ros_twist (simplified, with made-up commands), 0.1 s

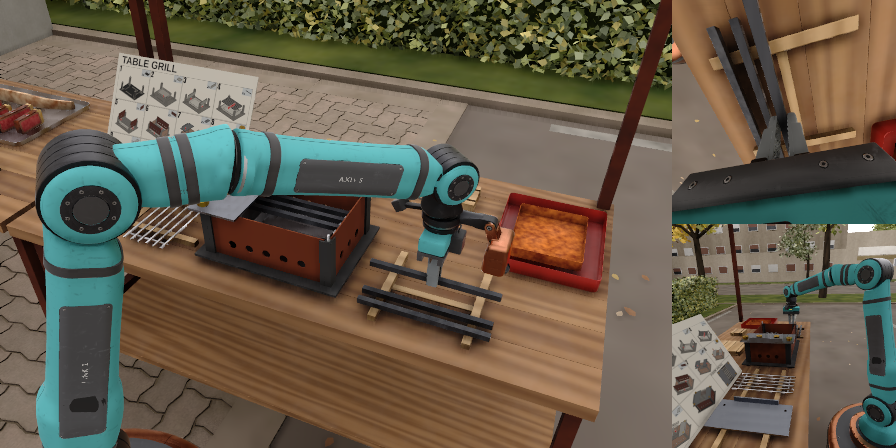R 652 -325 72, 0 0 -100, 96 26 0, 11. Base. Camera -106 -711 796, 62 52 -59, 64 -77 0

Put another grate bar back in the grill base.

twist: {linear: {x: -0.005, y: -0.002, z: 0.128}, angular: {x: 0.00, y: 0.00, z: 0.00}}
gripper: {position: 0.000}
cmd_vel: {linear: {x: 0.000, y: 0.000}, angular: {z: 0.00}}
